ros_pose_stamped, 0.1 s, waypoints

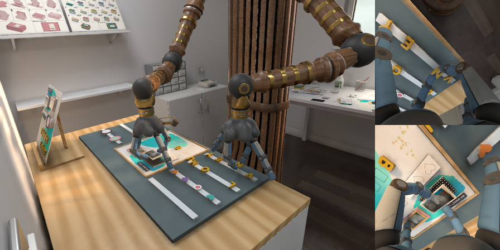R 659 81 40, 0 2 -100, 100 0 0, 44, tips 0 -33 162, 134 0 167, 0 31 162, -134 0 167. L 464 376 55, 0 0 -100, -100 0 0, 19, tips 0 20 179, 133 0 167, 0 -19 179, -135 0 167. Base. Camera 1046 874 505, -55 -75 -36, -79 60 -6
right_pose: {position: {x: 0.6590, y: 0.0810, z: 0.0403}, orientation: {x: -0.706, y: -0.708, z: -0.008, w: 0.008}}
right_gripper: {position: 0.0436}
right_thumb: {thumb_x: 0.0000, thumb_y: -0.0325, thumb_z: 0.1621}
right_index: {index_x: 0.1340, index_y: -0.0001, index_z: 0.1668}
right_middle: {middle_x: 0.0000, middle_y: 0.0307, middle_z: 0.1624}
right_ring: {ring_x: -0.1336, ring_y: 0.0000, ring_z: 0.1672}
left_pose: {position: {x: 0.4643, y: 0.3757, z: 0.0554}, orientation: {x: -0.708, y: 0.706, z: 0.000, w: 0.000}}
left_gripper: {position: 0.0194}
left_thumb: {thumb_x: 0.0000, thumb_y: 0.0196, thumb_z: 0.1789}
left_index: {index_x: 0.1334, index_y: 0.0000, index_z: 0.1671}
left_middle: {middle_x: -0.0002, middle_y: -0.0194, middle_z: 0.1793}
left_ring: {ring_x: -0.1350, ring_y: 0.0000, ring_z: 0.1665}
base: {forward: 0.0000, left: 0.0000, turn_left: 0.000}

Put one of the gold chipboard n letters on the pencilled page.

right_pose: {position: {x: 0.6591, y: 0.0808, z: 0.0325}, orientation: {x: -0.706, y: -0.708, z: -0.014, w: 0.012}}
right_gripper: {position: 0.0429}
right_thumb: {thumb_x: 0.0000, thumb_y: -0.0331, thumb_z: 0.1624}
right_index: {index_x: 0.1362, index_y: -0.0001, index_z: 0.1653}
right_middle: {middle_x: 0.0000, middle_y: 0.0293, middle_z: 0.1619}
right_ring: {ring_x: -0.1355, ring_y: 0.0000, ring_z: 0.1653}
left_pose: {position: {x: 0.4643, y: 0.3755, z: 0.0556}, orientation: {x: -0.708, y: 0.706, z: -0.004, w: 0.001}}
left_gripper: {position: 0.0055}
left_thumb: {thumb_x: 0.0000, thumb_y: 0.0160, thumb_z: 0.1778}
left_index: {index_x: 0.1344, index_y: 0.0000, index_z: 0.1667}
left_middle: {middle_x: -0.0003, middle_y: -0.0146, middle_z: 0.1778}
left_ring: {ring_x: -0.1353, ring_y: 0.0000, ring_z: 0.1664}
base: {forward: -0.0001, left: -0.0004, turn_left: 0.000}
